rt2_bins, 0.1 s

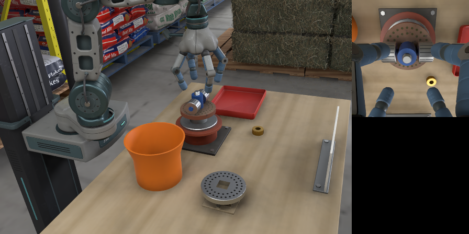R 499 55 195, 1 0 -100, 74 67 1, 85, tips 0 -52 157, 52 0 157, 0 52 157, -52 0 157. Base. Camera 826 -833 605, -37 79 -48, 92 38 -8

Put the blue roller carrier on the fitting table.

0 126 127 117 128 128 128 121 128 128 128 128 128 128 128 128 128 128 128 128 128 128 128
